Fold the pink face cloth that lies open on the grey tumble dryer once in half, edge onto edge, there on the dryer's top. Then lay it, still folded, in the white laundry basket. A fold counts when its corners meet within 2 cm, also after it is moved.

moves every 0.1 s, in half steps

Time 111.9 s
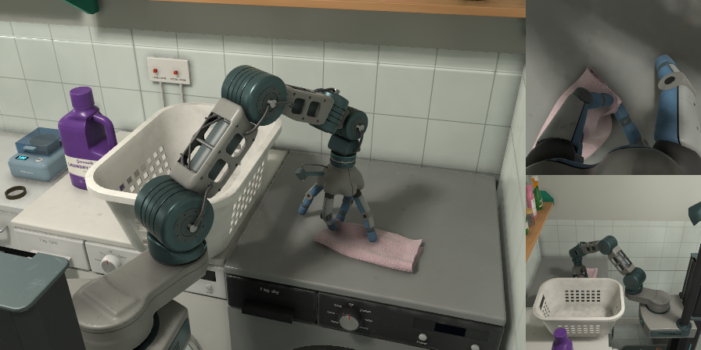C531 R538702524493599491560512579006t500487655i597500656m500512655r401500655e492603490

R500496500520500486500t500489502i516500490m500511503
R501496502518500487500t500489502i514500490m500511503r485500489
R502498503513500491500t500491502i511500491r491500493
R502498503510500493500i510500492r492500493
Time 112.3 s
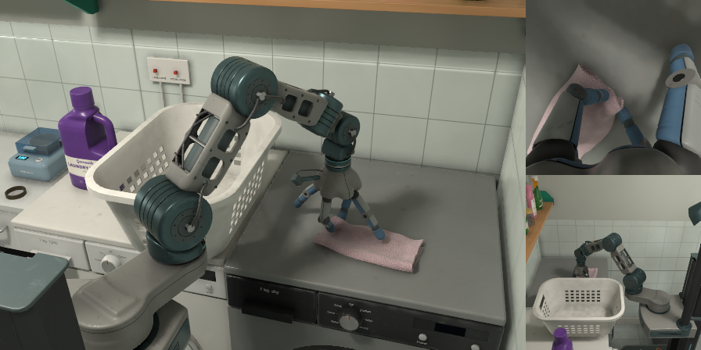C531 R538701525503600504561495579028t500476657i617500644m500523657r382500643e488597486

R503498505507500495500t500496501r494500495
R503498505i504500496
R503500505502500499500i502500498
R502502503
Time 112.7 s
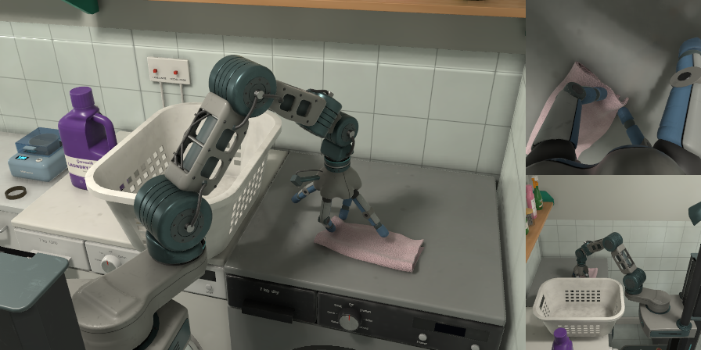C531 R539701526505600507560491579033t500472658i623500638m500525658r376500639e487596485

R501502502500500500500t500501501
hold
Rt500502500
hold
Rt500507499m500494500
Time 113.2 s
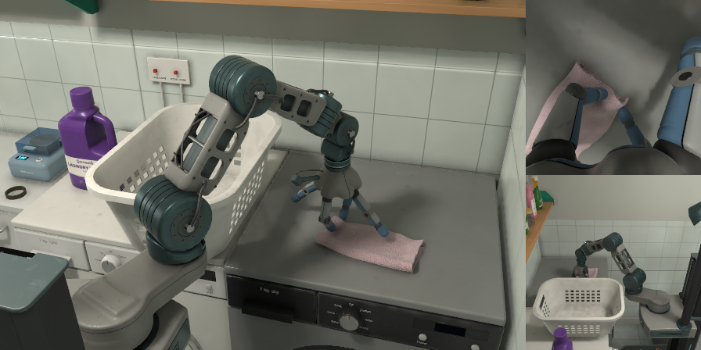C531 R539701526505600507561491579031t500474658i624500638m500525658r376500638e487597485

R499496498505500497500
R497492495508500494500t500506500
R495490493t500505500m500495500
R497492495t500503498i499500501m500494497
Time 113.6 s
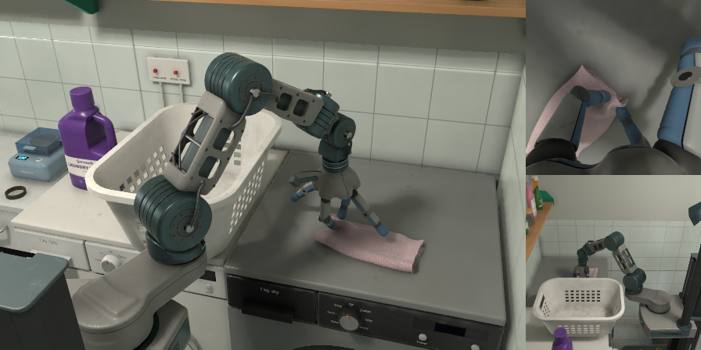C531 R538699525508599511560487579018t500481658i624500638m500519658r376500638e486594483

R498494497498500501500t500509496i497500503m500486493r503500502
R497494495495500503500t500513493i494500505m500480489r507500506
R497496495492500506500i493500506
R497500495490500507500i493500505r507500505
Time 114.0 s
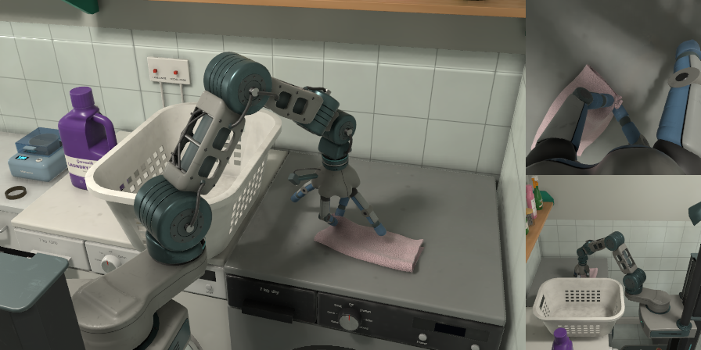C531 R538698525506599508560490579003t500488655i621500641m500510654r380500642e485595483

R498502497489500508500t500507496i493500505m500488493r507500505
R498504497489500508500t500506497i493500505m500489494r507500505
R499502498492500506500i493500505r507500505
Ri493500505m500490495r507500505
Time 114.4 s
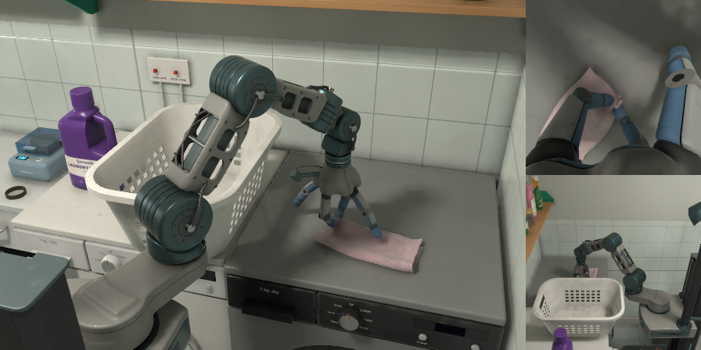C531 R537699524500600500561500579003t500488655i611500648m500510654r389500648e488597486

R500500500t500506497i493500504r507500504
Rt500505497i493500504m500491495r507500504
Rt500505498i492500504m500492496r506500503
Rr506500503
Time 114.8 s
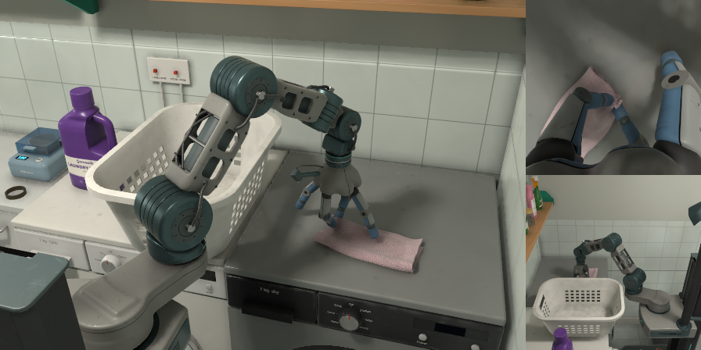C531 R537699524500600500561500579003t500487655i603500653m500510654r397500653e488597486

R500494500t500504498i494500503m500493496r505500503
R499484498m500493497r504500502
R499476498t500503498m500494497
R498474497t500503499m500495498
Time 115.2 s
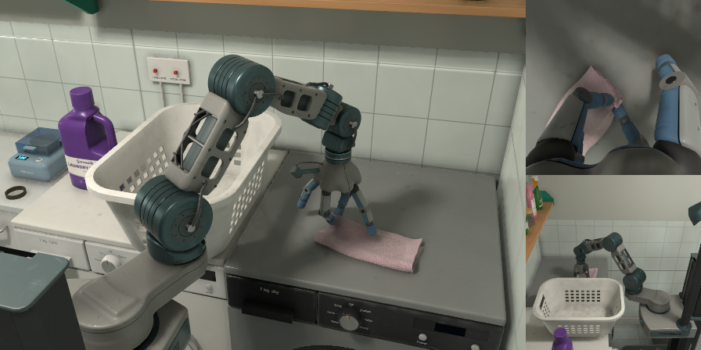C531 R537697524500600500561500579004t500487655i598500655m500510654r402500656e487596485

R499482498m500496498
R500492500t500503499
Rm500496498
Rt500502499i501500500m500498499r499500499
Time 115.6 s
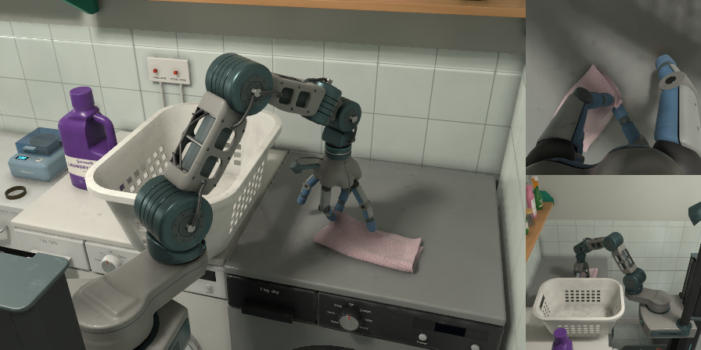C531 R537694523500600500561500579004t500487656i598500655m500510655r403500656e486595484

Rt500501500i503500499r497500498
R500506500t500499500i505500498m500501500r495500497
R500516500t500492501i513500493m500509501r488500493
R501522502502500499500t500483501i518500488m500519502r480500488
R503522505503500498500t500482501i518500487m500520502r483500489
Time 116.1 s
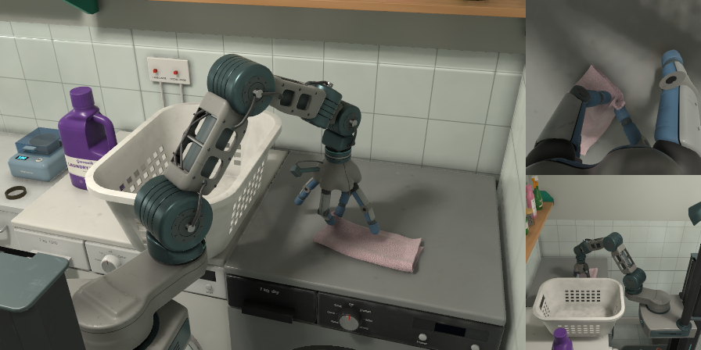C531 R537696524501600500561499579020t500479657i609500650m500518656r391500650e487596485

R505516507507500495500i513500490r488500491
R506508508510500493500i509500493r492500493
R506502508508500494500
R507498510505500497500
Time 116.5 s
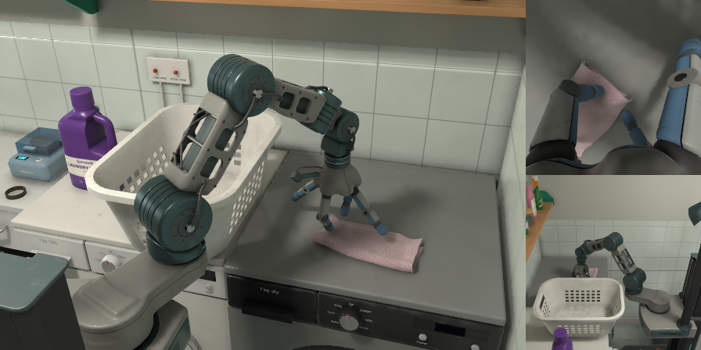C531 R538699525504600505561493579047t500467657i623500639m500533658r378500640e487596485

R512496514
R513496515498500501500
R513496515493500505500
R513494518492500506500
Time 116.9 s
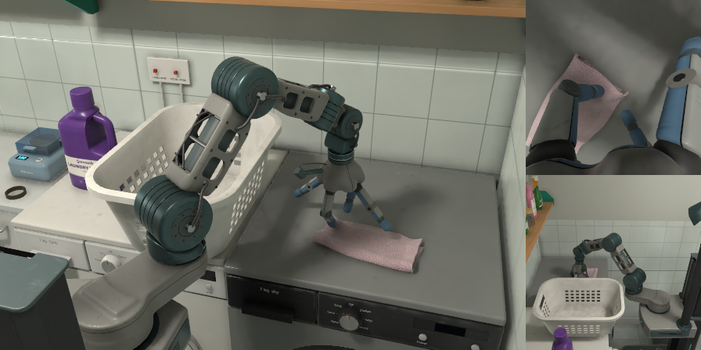C531 R540698528504600505561494579048t500466657i624500638m500533658r376500639e489598487

R513496518492500506500
R511498516490500507500
R508500511492500506500
R505500507
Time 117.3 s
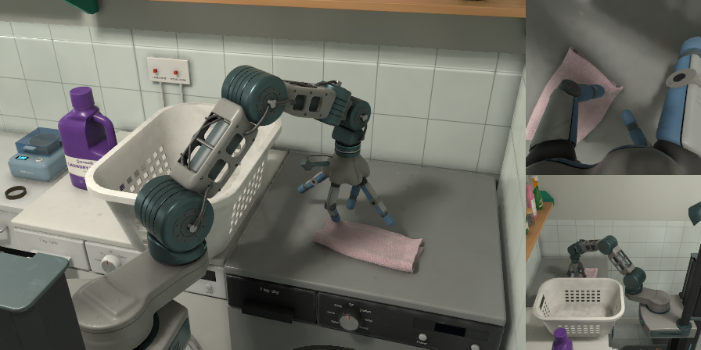C531 R543697531499600498561502579048t500466657i624500638m500533658r376500639e492604491

hold
R500498500500500500500
hold
hold
R500512503497500502500t500511500m500488500
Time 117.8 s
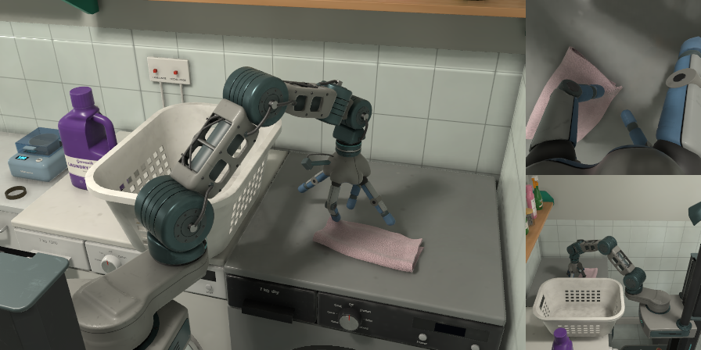C531 R543697532498600497561503579048t500466657i624500638m500533658r376500639e493604491

R500522507492500506500
R499524506492500506500t500512500m500487500
R498520501495500503500t500512500m500487500
R498510497497500502500t500503500m500497499
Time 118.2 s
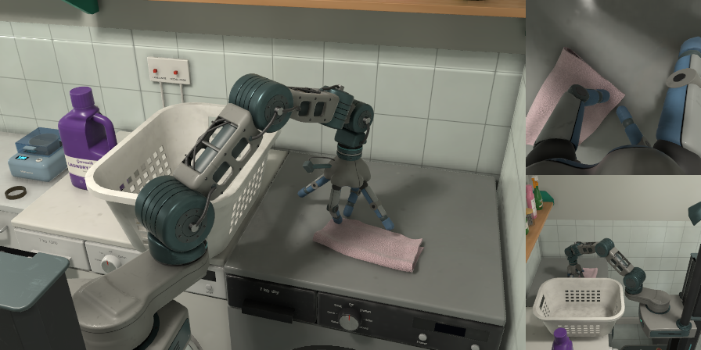C531 R543701532495600493561509579023t500478657i624500638m500521658r376500638e495609494

R498504497t500506497i498500501m500490495r501500501
R497502495497500502500t500502500i500500499m500497499r500500499
R495500493t500506498i498500502m500490496r501500501
R497500495498500501500t500510496i496500504m500485493r505500504
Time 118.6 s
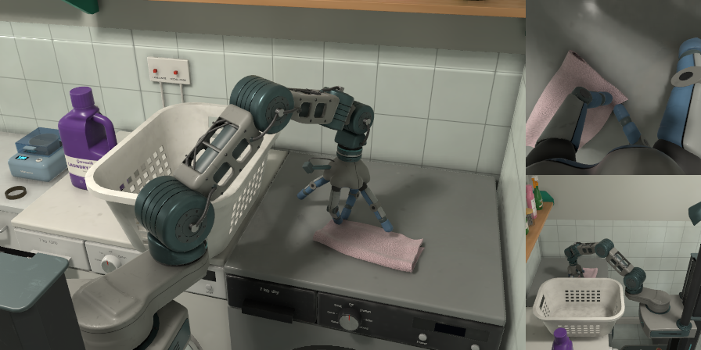C531 R542702531493599490560512579009t500485657i623500639m500513656r377500639e495610495

R497500495498500501500t500512493i494500505m500481489r507500506
R497500495i493500506m500486492
R497500495i493500505r507500505
R495500493502500499500t500497504i506500495m500508505r494500494
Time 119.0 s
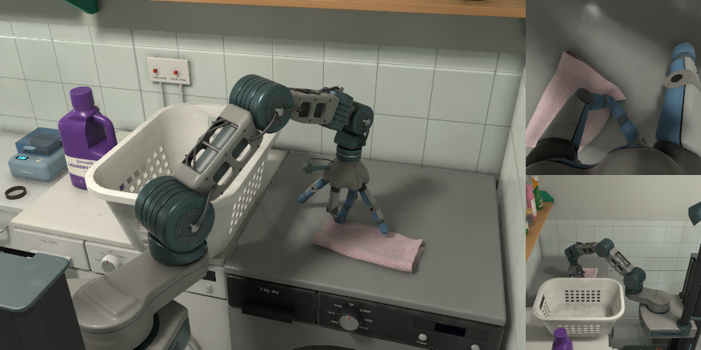C531 R541702530493599490560513579000t500491653i616500645m500505652r384500645e495609495

R494498495503500498500t500497502i506500494m500503502r494500495
R494498495503500498500t500503498i501500499m500494497r499500499
R497500495503500498500t500499500i504500497m500502501r496500497
R498500497t500503499i499500501m500496498r501500501
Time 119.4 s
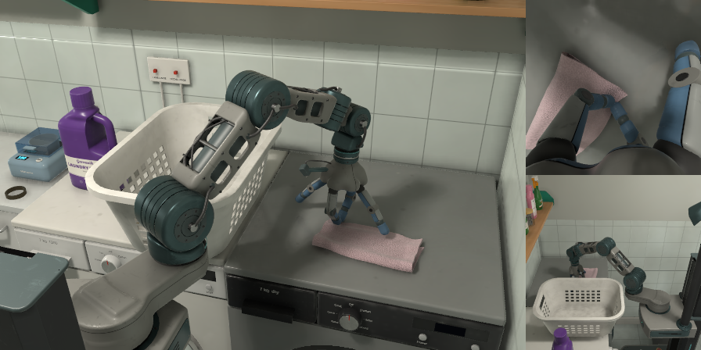C531 R540702529494600492560510579000t500490654i620500642m500506654r380500641e494607493

Rt500507497i494500505m500490494r505500504
R499500498t500509495i493500505m500487492
Rt500497503i504500496m500506504r496500497
Rt500498501i506500495m500502501r495500496
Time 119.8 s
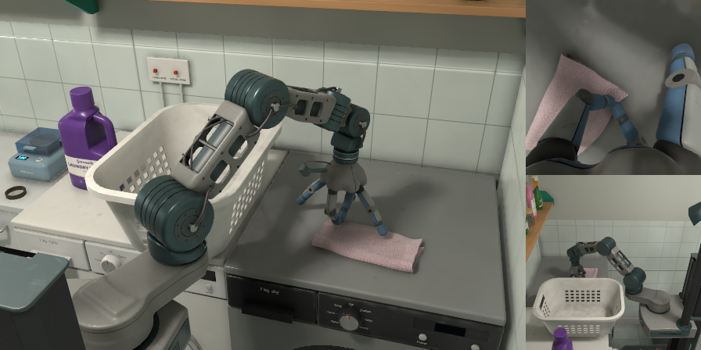C531 R540702529494600492560509579000t500491654i616500645m500506653r383500644e493606493

R500494500t500498501
R498476501t500492501m500508501r498500498
R498468501500492500500t500483502i502500499m500519503r498500498
R498476504501472502500t500481502m500523503
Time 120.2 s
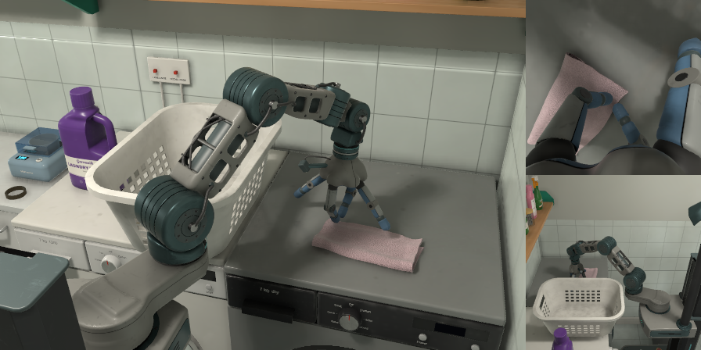C531 R540698529495600492559509580014t500482657i623500639m500515656r377500639e492605492

R498490504501452504500i501500499
R498496504502438506500t500493500
R498496504502432506500
R498498501502430506500
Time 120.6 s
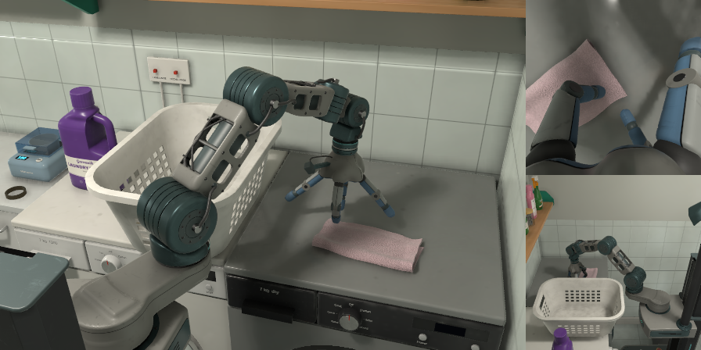C531 R540696530494599491520510597044t500468658i624500638m500531658r376500638e493604492

R497500502502428506500
R497500502503428508500
R498498504503428508500
R500500503503430505500
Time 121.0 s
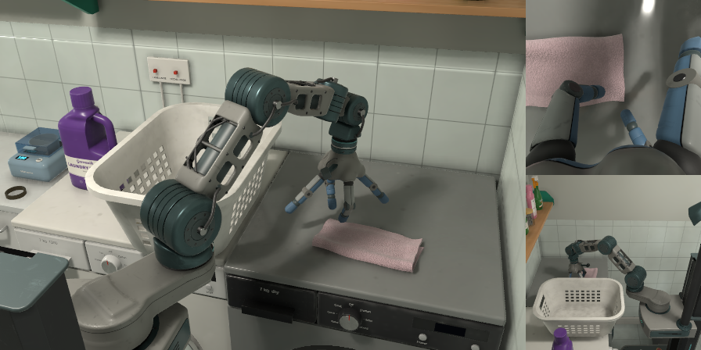C531 R539696530494599490467508594045t500468658i624500638m500532658r376500638e494605491

R498500504503430505500
R497500502502428506500
R498502501502434506500
R498508504502450503500
